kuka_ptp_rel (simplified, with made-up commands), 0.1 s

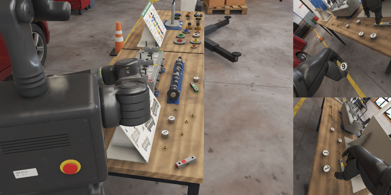R joints 77 9 -98 89 49 -104 130, 471 -29 125, 0 0 -100, 67 -75 0, 40, tips 15 9 125, 15 85 126, 6 43 74, -10 40 66, -21 39 60. L joints 58 53 -68 97 71 -51 1, 510 217 135, 0 -1 -100, -77 63 0, 16, tips 15 -24 124, 15 -66 125, 6 -45 63, -10 -43 56, -22 -42 51. Torso joints 374. Base. Camera -573 -160 860, 82 -14 -55, -18 -98 -1

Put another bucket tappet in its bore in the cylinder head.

R: PTP_REL {A1 -1.90, A2 -2.03, A3 -0.21, A4 -3.75, A5 -0.88, A6 0.47, A7 1.53}
R: GRIP(40.0)
L: PTP_REL {A1 0.02, A2 -0.03, A3 -0.01, A4 0.04, A5 -0.07, A6 -0.04, A7 0.08}
L: GRIP(1.4)
